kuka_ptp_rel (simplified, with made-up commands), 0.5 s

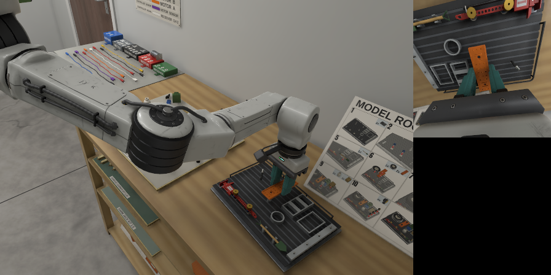R joints 72 76 -97 76 78 -81 15, 808 -395 70, 0 0 -100, 15 99 0, 31. Torso joints 469. Base. Camera 270 -661 649, 55 58 -60, 74 -67 3

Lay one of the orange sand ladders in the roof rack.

PTP_REL {A1 -0.30, A2 -0.69, A3 -0.22, A4 -0.93, A5 -0.49, A6 0.55, A7 -0.46}
GRIP(20.4)
